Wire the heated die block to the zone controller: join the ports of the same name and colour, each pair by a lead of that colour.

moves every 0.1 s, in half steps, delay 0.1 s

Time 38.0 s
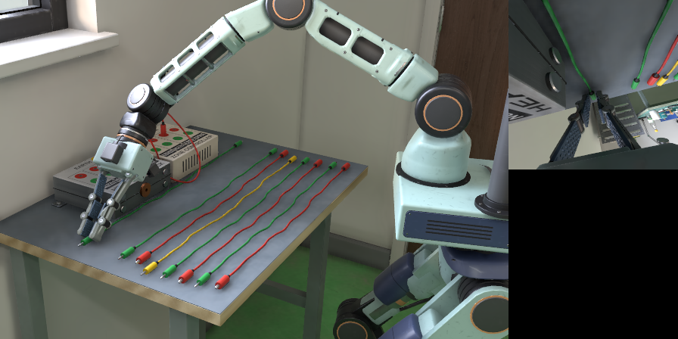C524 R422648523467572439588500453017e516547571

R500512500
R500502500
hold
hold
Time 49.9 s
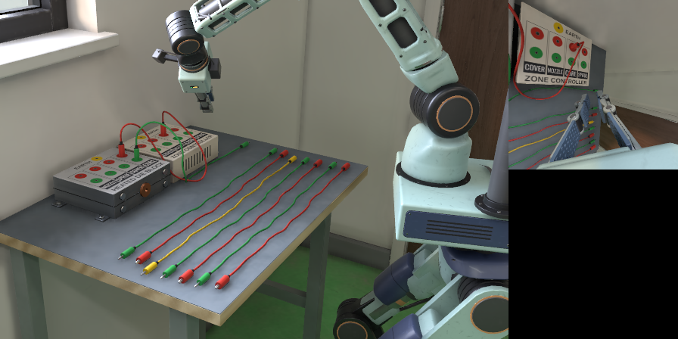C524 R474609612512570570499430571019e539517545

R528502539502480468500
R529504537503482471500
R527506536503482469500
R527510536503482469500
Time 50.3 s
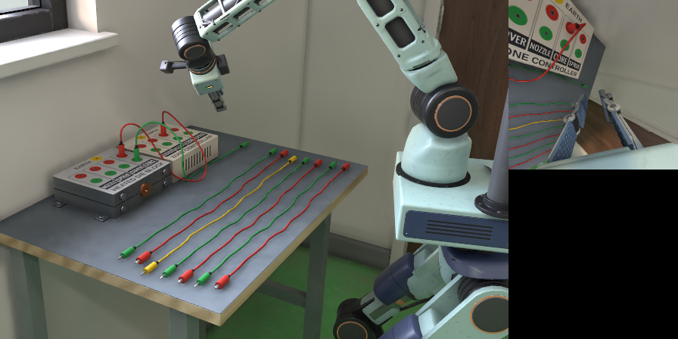C524 R480610620518565574472432567030e539517548

R525514535502482468500
R524518533503482469500
R524524533503480469500
R521528529503480471500
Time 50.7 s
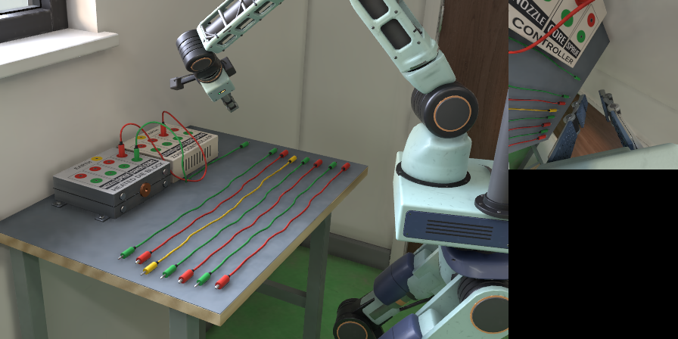C524 R486614628522559578447440560030e536519550

R520530527502482468500
R517534524502482468500
R514536520503482471500
R514538518503480469500
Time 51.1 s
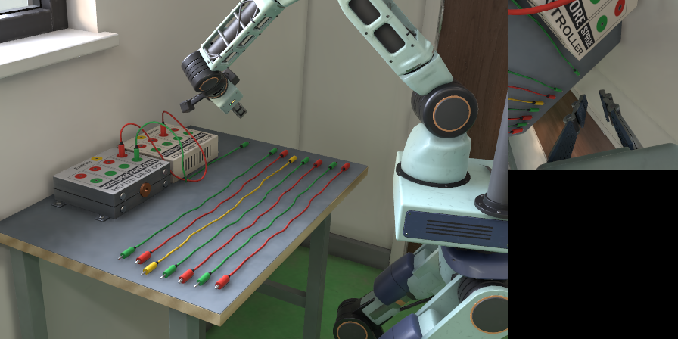C524 R489621634524552582427454551030e532523551

R511542515503480469500
R508542514503482471500
R508544512502482468500
R506544511502482468500
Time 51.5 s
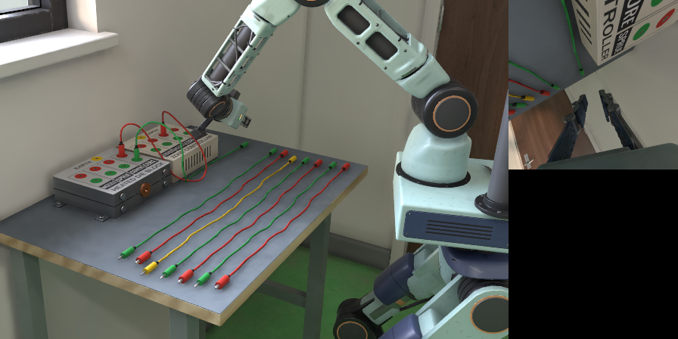C524 R492630637523545586412472538030e525530551

R505544510501480470500
R505542508502482473500
R505536508503484475500
R504528506501488481500
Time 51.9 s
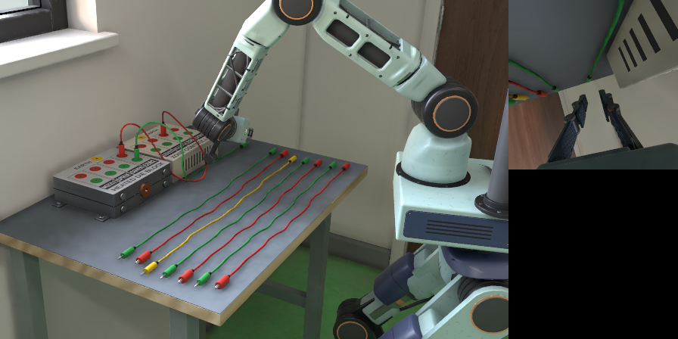C524 R493639639520538590403493525030e519538550

R503522503500494489500
R501512503500496496500
R501506503
R502502501500500500500
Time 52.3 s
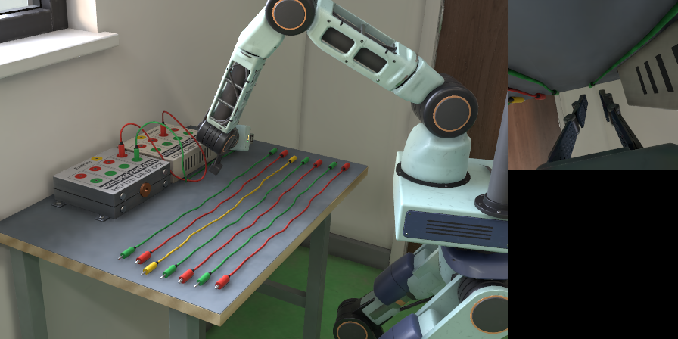C524 R493643640519536591402500520030e516543550

hold
hold
hold
R500502506500500500494
R502504516
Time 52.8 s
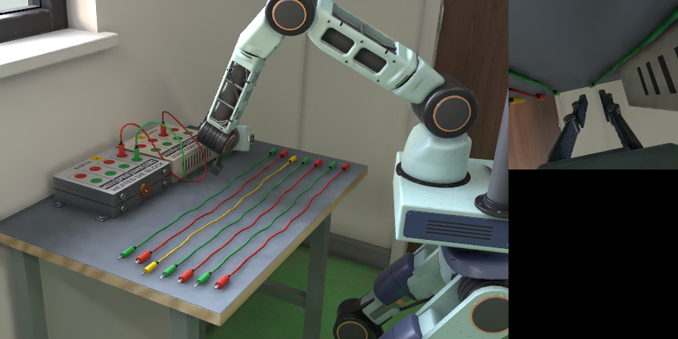C524 R493644640519536591402500520030e516543550

R503512525500498500500
R504518527
R504524523500498500500
R502524516
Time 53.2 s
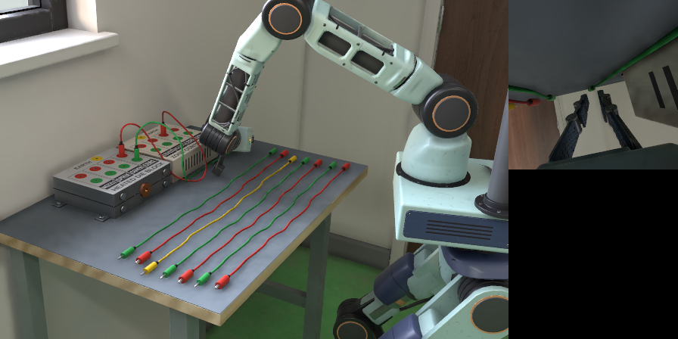C524 R494647646518536592402500519023e514546553

R502518507
R501510503
R499504502
hold
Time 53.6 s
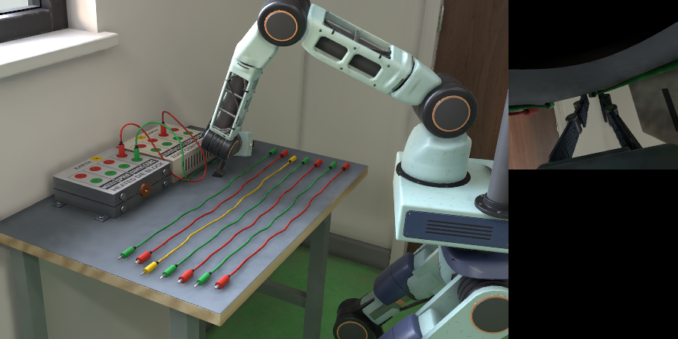C524 R494650647518536592402500519023e513548553

R500504500500500500500
R500504500500500500477
hold
hold
hold
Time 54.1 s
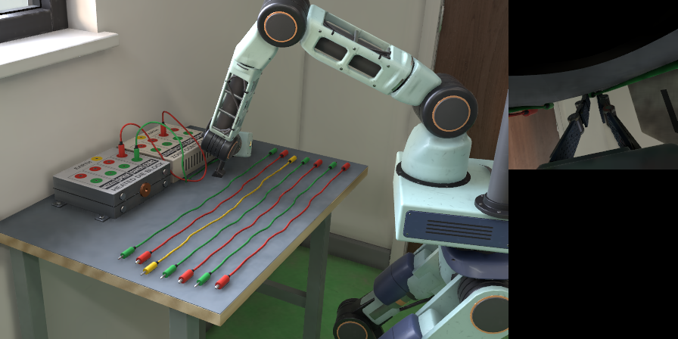C524 R494650647517535592402500519013e513549553

hold
hold
hold
hold
R501490496497502503500
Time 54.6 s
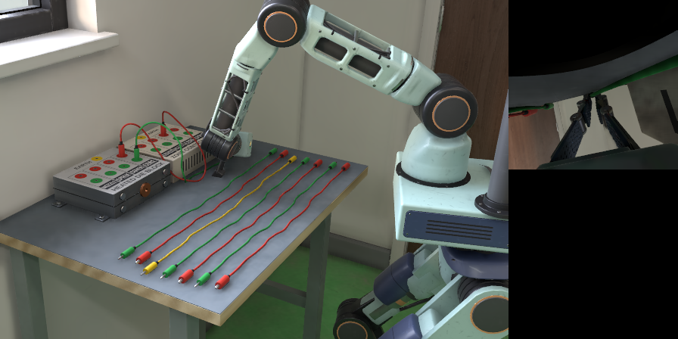C524 R494650647517535592402500519010e513549553

R498476493493504506500
R495456490487508510500
R492444488483514517500
R488438487479518520500
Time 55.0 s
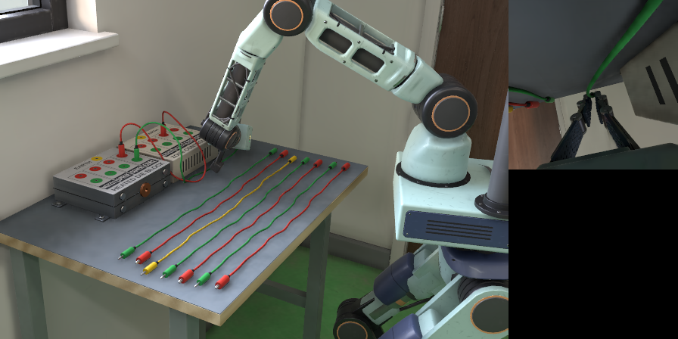C524 R494645646518541589402496522010e517542554

R484436487479518522500
R484438487478518524500
R483438489476518523500
R479440488476518523500
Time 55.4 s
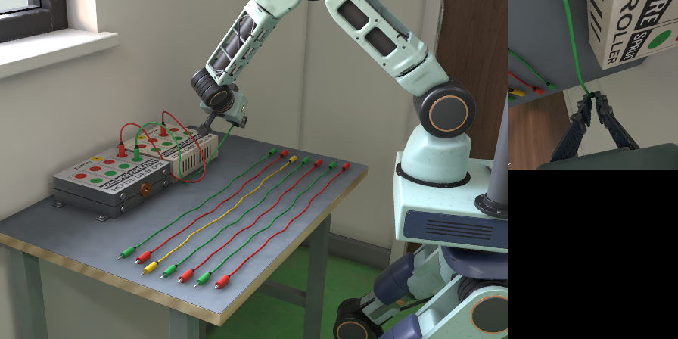C524 R491631643521558579408485536010e529527559

R476442489476518523500
R474444490478518524500
R472446489478518524500
R469450486476518523500
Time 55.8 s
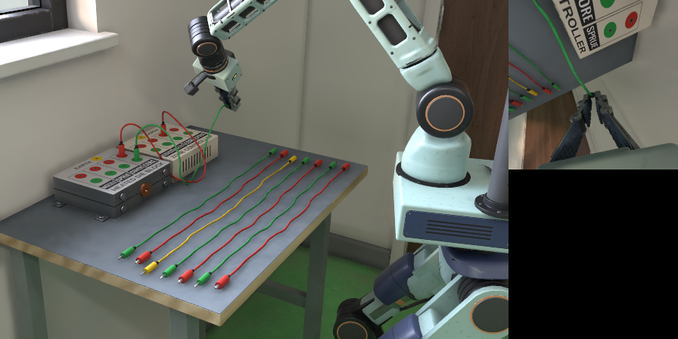C524 R486618641519575564417477551010e539519564

R467454485476518523500
R465460484476520523500
R462464483478518524500
R462472481478518524500
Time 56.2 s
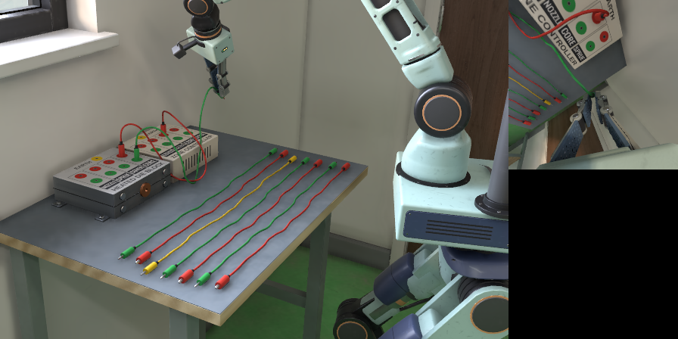C524 R479607637513587547430475567010e544516569

R459476478478518524500
R459484478476518523500
R459490478476518523500
R461498479478518524500
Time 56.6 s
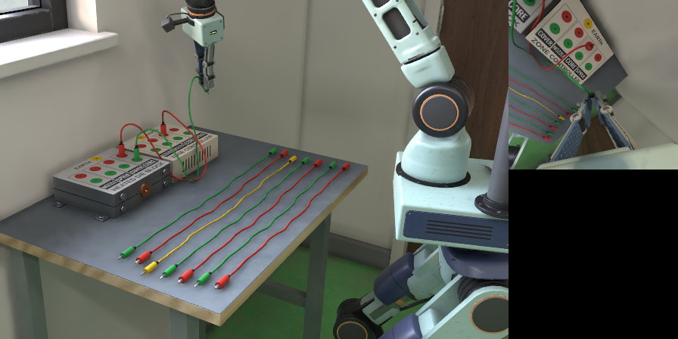C524 R469601632501596528447477581010e545517574

R462506477478518524500
R463516479476518523500
R468524483475518525500
R475536488477518526500
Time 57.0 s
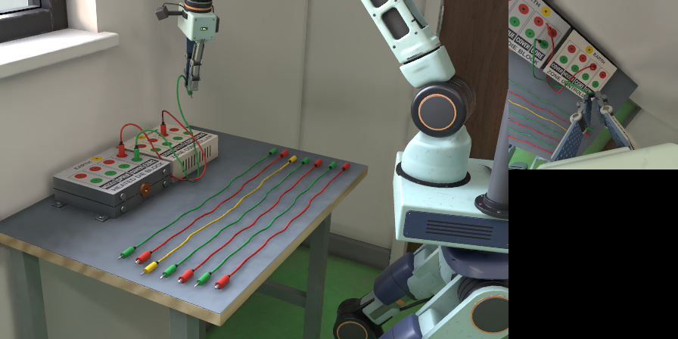C524 R462603628488598514460483590010e545518577

R482542491478518524500
R491550496479518522500
R497556503481516521500
R499556504485510516500
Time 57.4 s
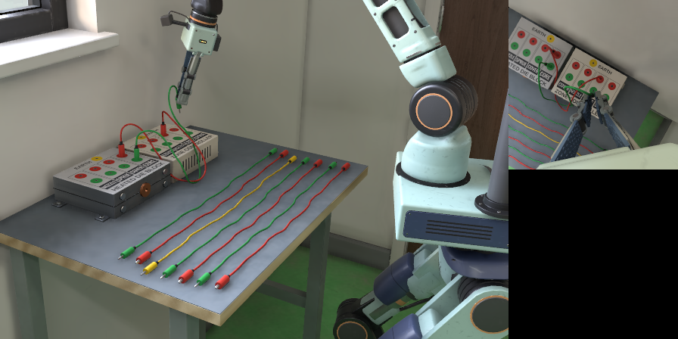C524 R457612626472596499475493597010e548518582

R499550502490506509500
R500538500496504505500
R500524500
R502514501
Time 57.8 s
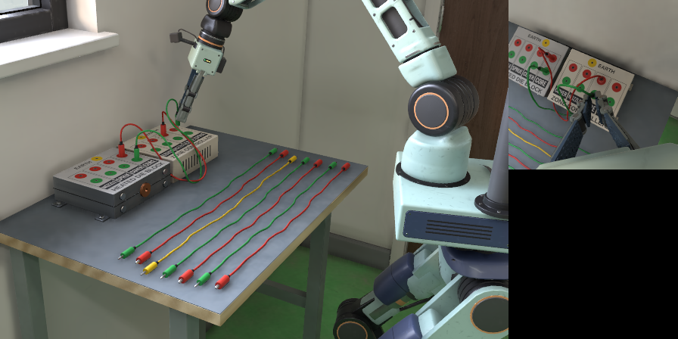C524 R457624626463593494482499598010e549521588

R502508501
hold
R500500500
hold
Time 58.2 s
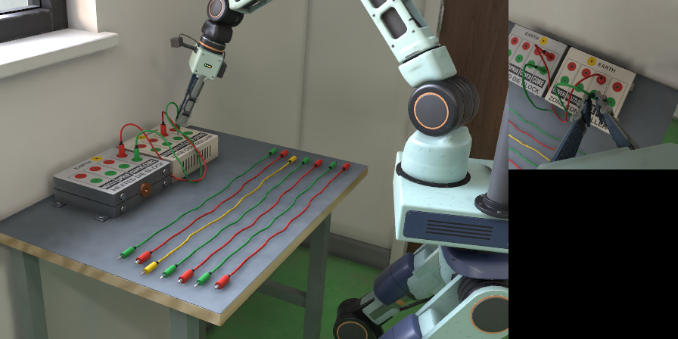C524 R457625626464593494481499598010e549521588

hold
R500506500
R497512501
R497514501
R500512500
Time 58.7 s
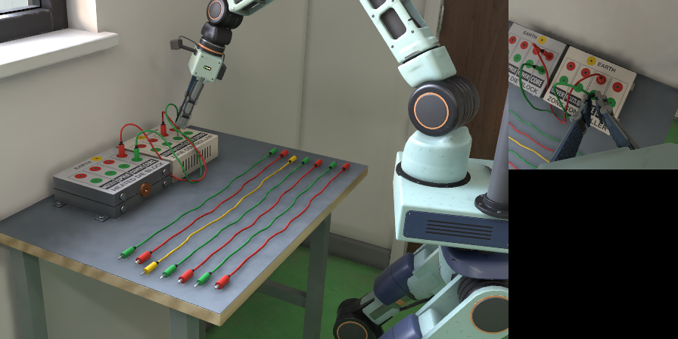C524 R457627626464593494481499598010e548521589

R500516500
R500520500
R500524500
R502528501
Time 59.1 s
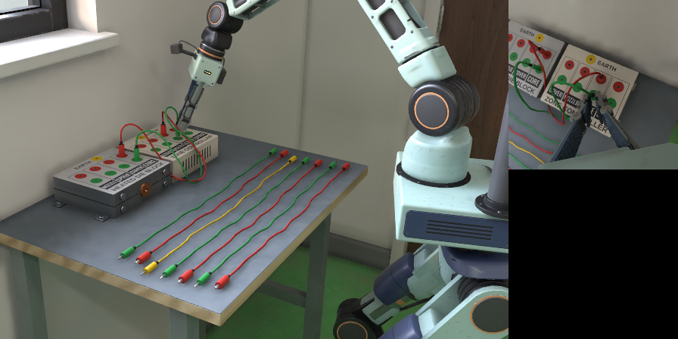C524 R457630626463593494481499598010e547522590

R502530501
R504538501
hold
R502526501
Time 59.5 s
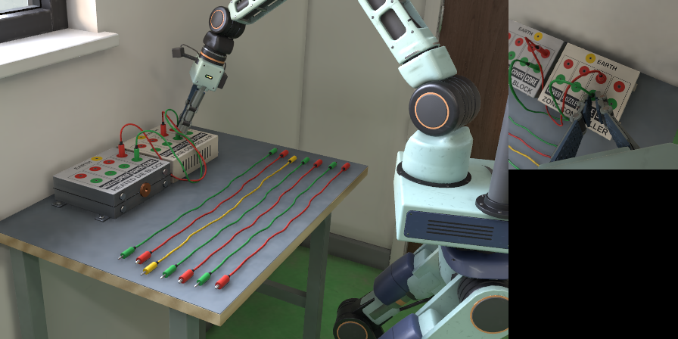C524 R457631626461592494481499598010e548523591

R500514500
R500500500
R498498499
hold
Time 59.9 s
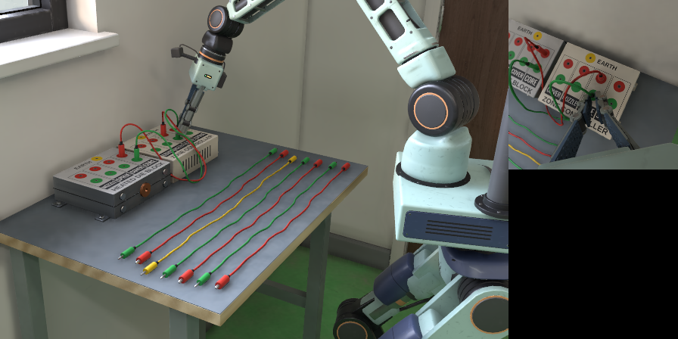C524 R457631626463593494481499598010e547523590

R500498500
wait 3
R500498500500500500510
R500498500500500500508
R500498500
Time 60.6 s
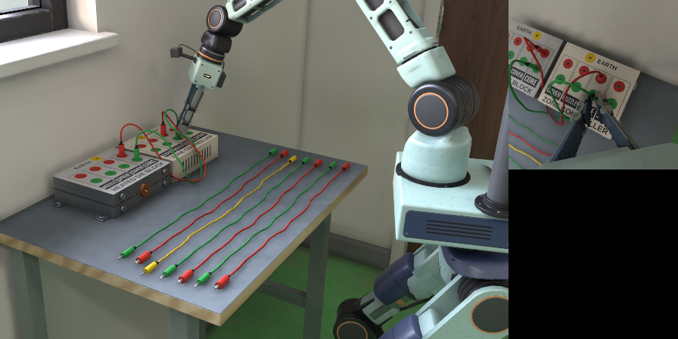C524 R457631626464593494481499598012e547523590

hold
R502494501
R506482502
R512464502
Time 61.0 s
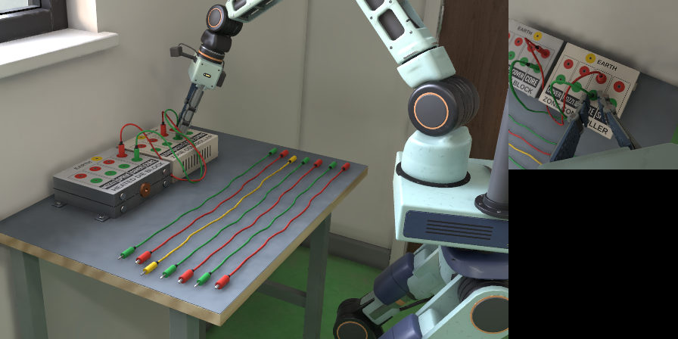C524 R457630626464593494481499598019e547523590

R518444503
R520432503
R522430504
R518440503
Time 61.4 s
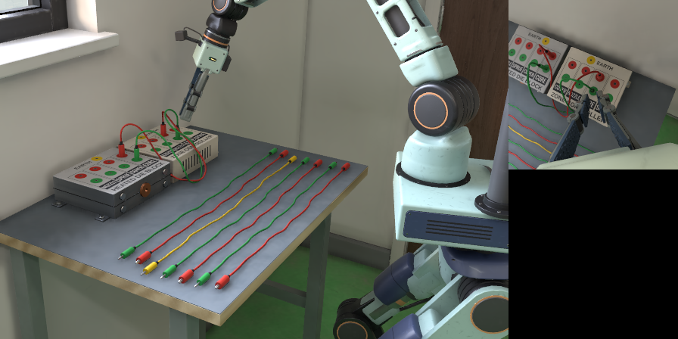C524 R461619627463593494482499598019e552518587

R512456502
R508476501
R504492501
hold
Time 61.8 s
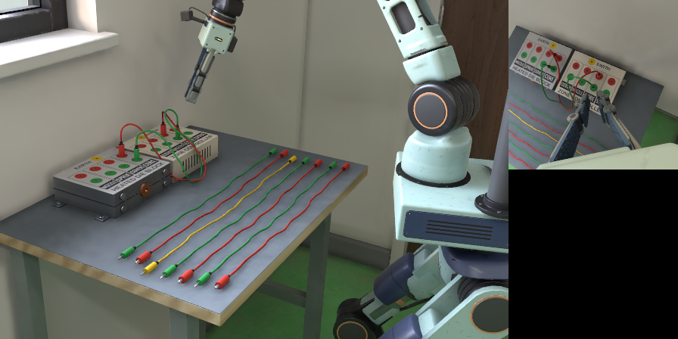C524 R464609627464593494482499598019e556514584

hold
hold
R506500500503496497500
R517498500505494491500
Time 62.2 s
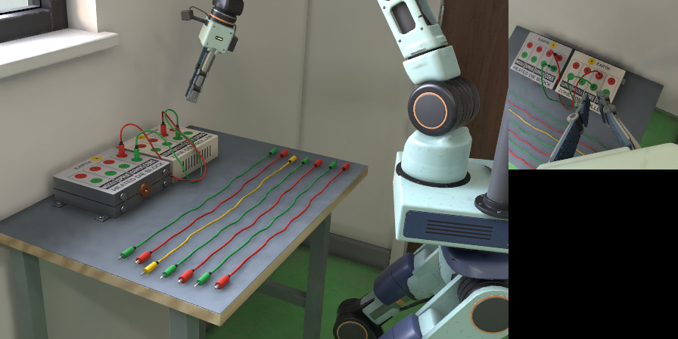C524 R464609628464593494482499598019e556514584

R532498500511492483500
R543498500515488478500
R548498499518486475500
R551498502519486473500
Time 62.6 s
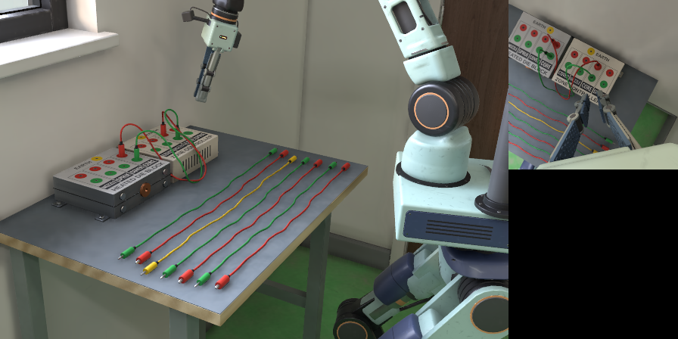C524 R470609628474597499475494597019e556513581

R553498501520486471500
R553500501520484471500
R553498501520484471500
R551500501520486471500
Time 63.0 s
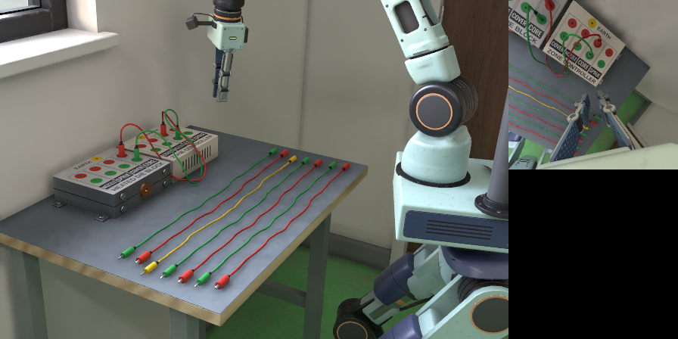C524 R482608628494599513462486591019e556511575

R552504499520486471500
R552506499520486471500
R549510500519486473500
R548516499519486473511
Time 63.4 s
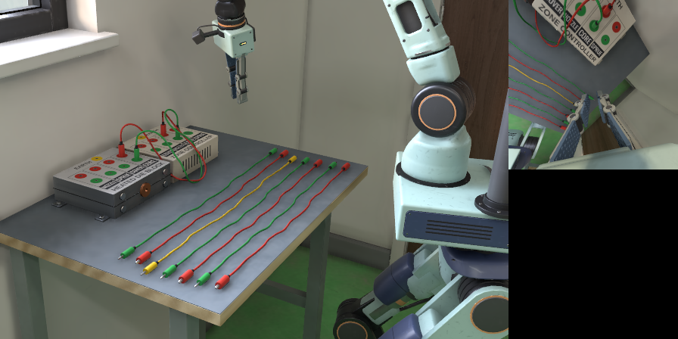C524 R493609628512595528449482584019e556510570

R546524498520486471500
R544528498520486471500
R539532498520486471500
R537536499519486473500
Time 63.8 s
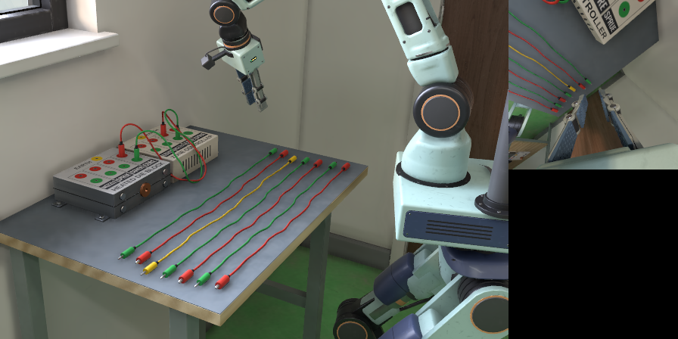C524 R503614628527586544436482575030e553510566

R531544497519486473500
R529546498520486471500
R525550497520486471500
R520552497519484473500
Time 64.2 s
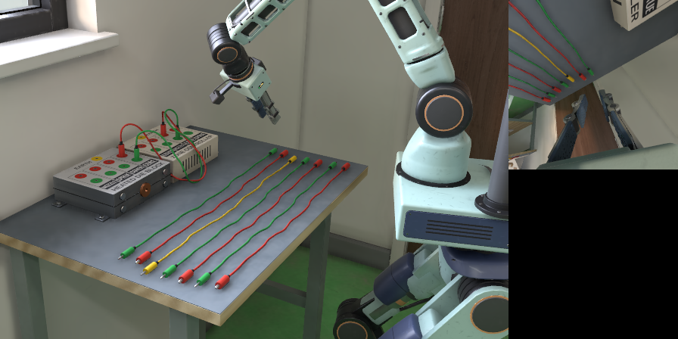C524 R510623628538571559425486565030e544515563

R519554496519484473500
R516552498519486473500
R514548497518488475500
R512544496514488480500
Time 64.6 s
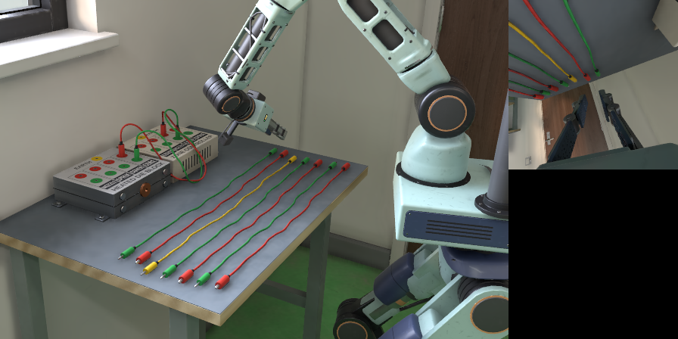C524 R514634627544552573416494554030e530526559

R510534497510492485500
R507524498508494490500
R504514500
R503508499
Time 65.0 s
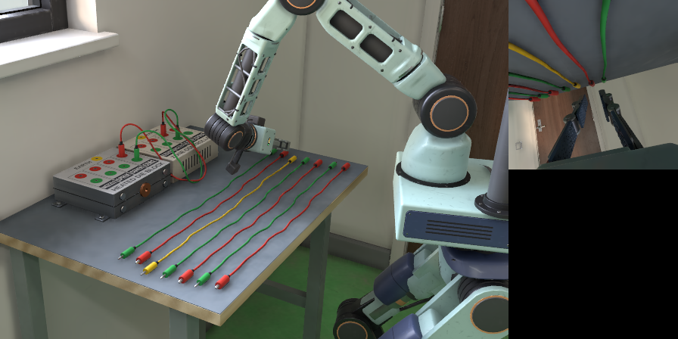C524 R516642627545540580413500548030e521536556

hold
hold
hold
R503502508500500500489
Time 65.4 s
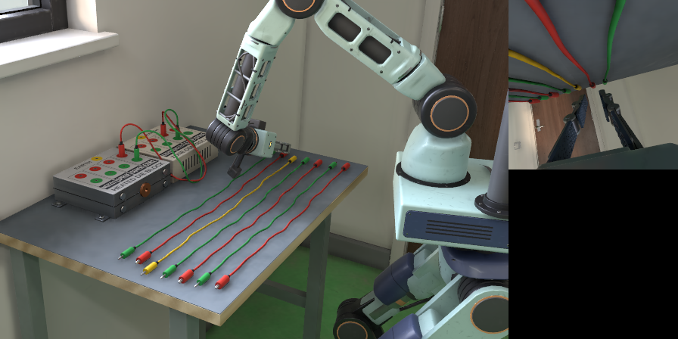C524 R517643626544539581412500548030e520537555

R507504516
R510512525e497508518
R513520528500498500500e494512521
R510526525
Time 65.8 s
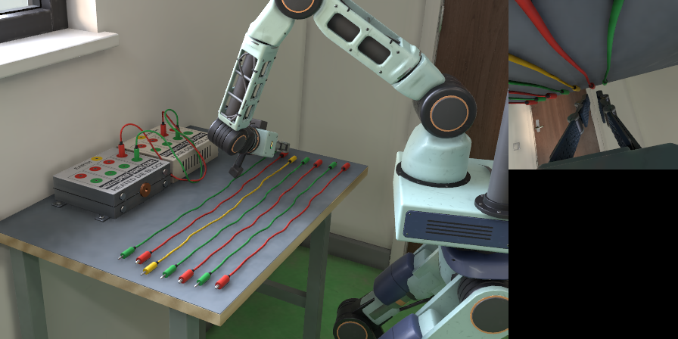C524 R518644629544539581412500548019e520538557

R505526515
R503520508
R501512503
hold
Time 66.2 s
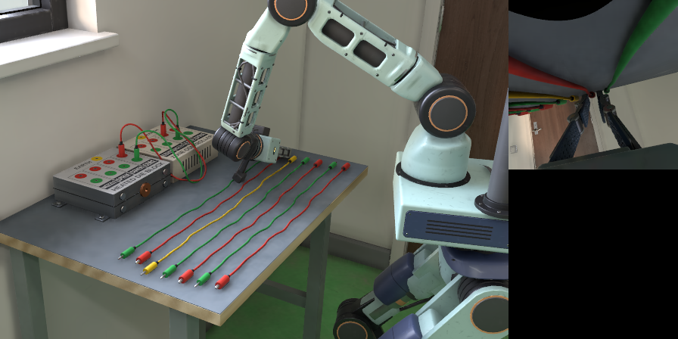C524 R519650633544539581412500547019e517541560

hold
R500506500498500499491
R500506500498500499491
R503506499498500499483
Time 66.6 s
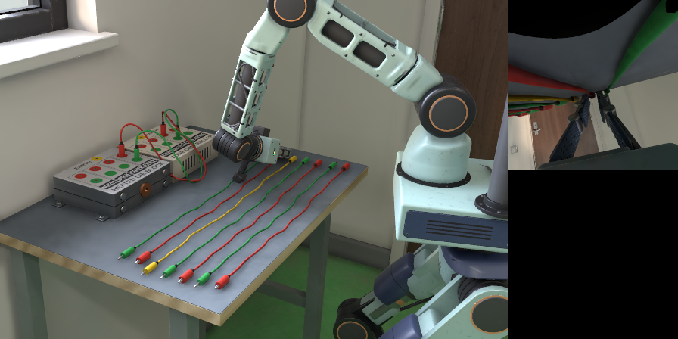C524 R519650634543539581412500547014e517542560

hold
hold
hold
hold
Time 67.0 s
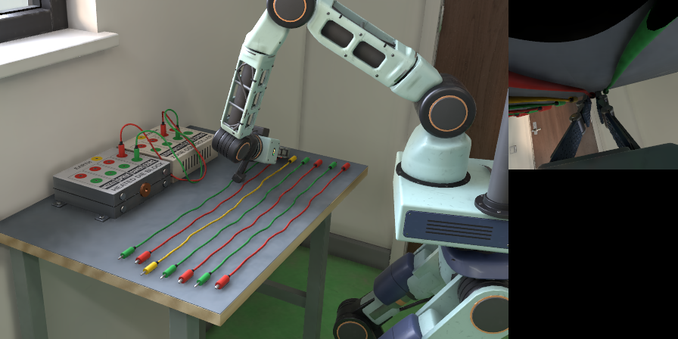C524 R519650634543538582412500547012e517542560

hold
R502492494497502503500
R499478491493504506500
R490456492492510514500
R484442492490514520500
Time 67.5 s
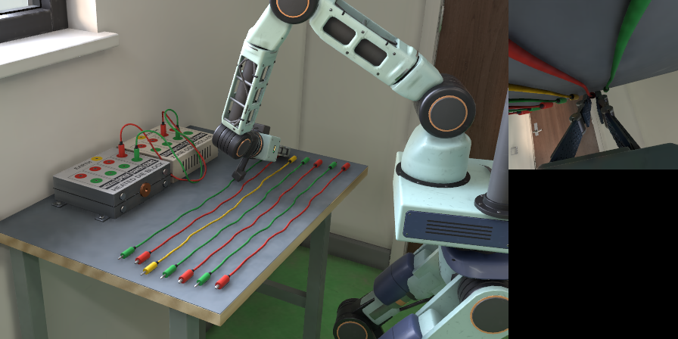C524 R519648633543541580412499548012e519539560

R478434491487516523500
R475432492486518525500
R469434497487518527500
R466438500487518527500
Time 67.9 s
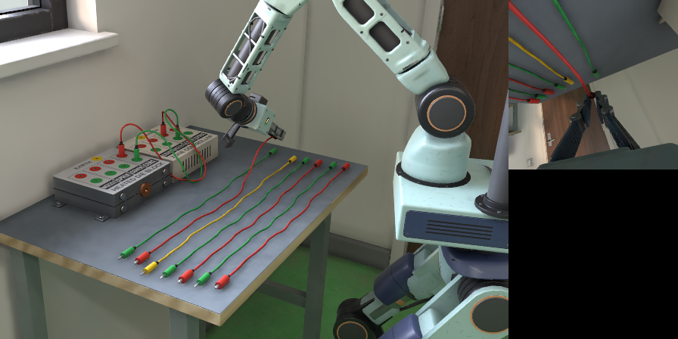C524 R515634631544556571420489558012e532524562

R461440502487518527500
R459444506487518527500
R456448509487518527500
R451452509485518527500
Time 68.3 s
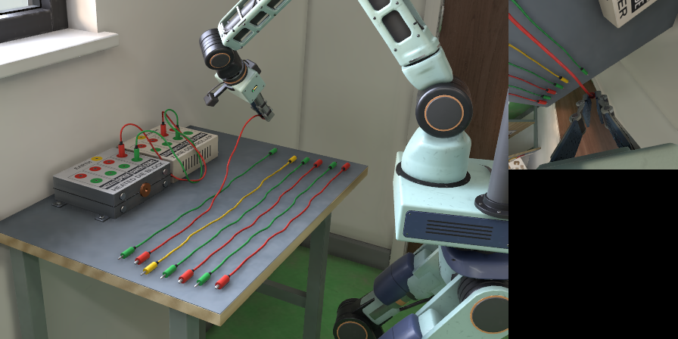C524 R506620631539571558432480570012e542516565

R448454508487518529500
R450458508487518529500
R447464509487518527500
R444472511487518527500
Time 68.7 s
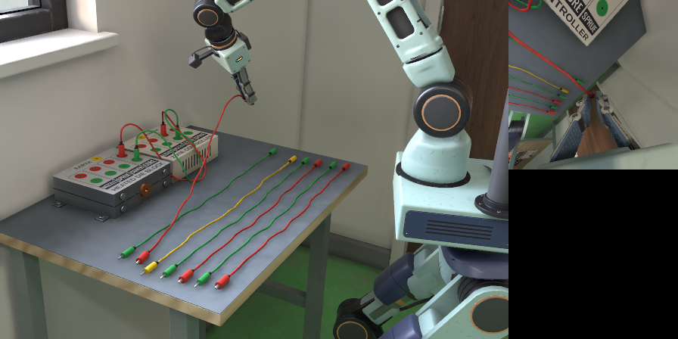C524 R496610633530584545447475581012e547514568

R443478510487518527500
R444482511487518527500
R442488512487518529500
R441492509487516529500
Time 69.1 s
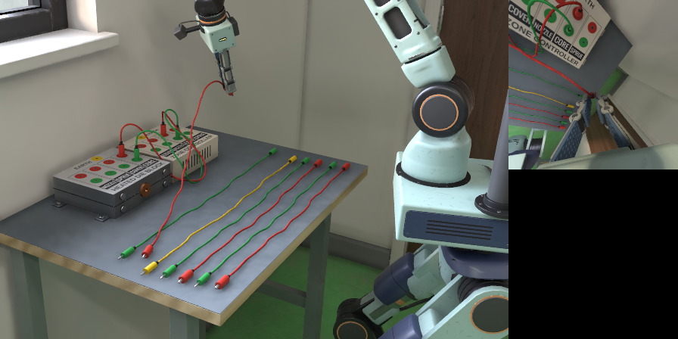C524 R483604635518593533465475590012e546516573

R441496507487516529500
R441498509487518529500
R443500510487518529500
R443504508487518529500
